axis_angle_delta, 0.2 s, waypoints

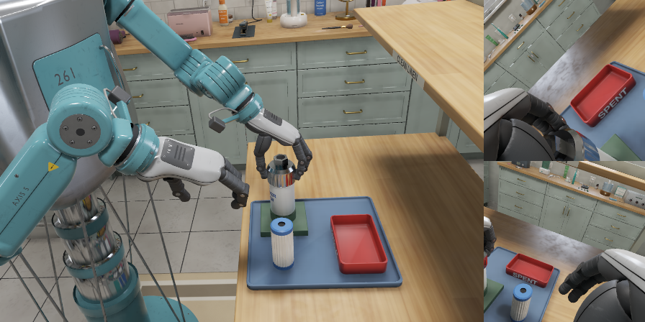R 421 -166 1035, -4 40 -91, 99 10 1, 64, tips 15 7 125, 21 86 126, 4 87 125. L 487 55 939, 0 0 -100, -99 -14 0, 51, tips 16 -13 125, 21 -78 125, 4 -79 125. Base. Camera 621 -611 1378, -26 82 -51, 96 26 -9

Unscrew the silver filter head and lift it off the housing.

right position: 0.0 0.0 0.0; rotation: 0.15 -0.11 -0.98 0.2; gripper: 6.5; thumb: 0.0 0.0 0.0; index: 0.0 0.0 0.0; middle: 0.0 -0.1 0.0
left position: 0.0 0.1 -0.1; rotation: 0.01 0.00 1.00 37.5; gripper: 5.1; thumb: 0.0 0.1 0.0; index: 0.0 -0.1 0.0; middle: 0.0 -0.1 0.0
base: -0.1 0.0 0.0
